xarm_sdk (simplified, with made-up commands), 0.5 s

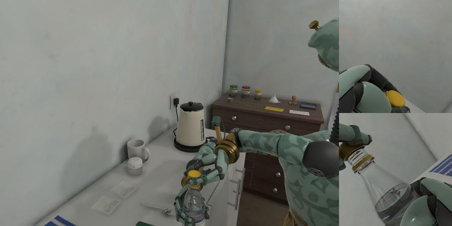R 470 16 135, -18 98 -8, 98 18 -2, 28, tips 8 17 103, 17 59 104, 5 58 105. L 485 -9 239, 96 -4 -28, -5 -100 -2, 8, tips 13 -24 103, 13 -52 105, 6 -38 52. Camera 634 384 552, -23 -91 -34, -97 25 -1
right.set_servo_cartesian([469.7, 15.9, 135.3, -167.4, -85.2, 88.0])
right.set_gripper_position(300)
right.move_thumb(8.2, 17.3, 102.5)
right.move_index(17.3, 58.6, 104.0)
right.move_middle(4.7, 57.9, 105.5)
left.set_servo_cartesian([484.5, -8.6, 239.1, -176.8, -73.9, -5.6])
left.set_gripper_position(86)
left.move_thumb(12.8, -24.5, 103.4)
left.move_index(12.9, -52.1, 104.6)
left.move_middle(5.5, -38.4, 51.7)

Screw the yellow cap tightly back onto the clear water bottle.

right.set_servo_cartesian([469.7, 15.8, 135.9, -168.0, -85.0, 88.6])
right.set_gripper_position(145)
right.move_thumb(18.2, 62.3, 80.2)
right.move_index(16.6, 24.9, 89.6)
right.move_middle(4.3, 40.0, 97.5)
left.set_servo_cartesian([484.4, -8.9, 232.3, -176.6, -73.9, -6.1])
left.set_gripper_position(0)
left.move_thumb(13.9, -40.1, 98.4)
left.move_index(15.1, -38.2, 99.7)
left.move_middle(5.5, -37.6, 52.8)
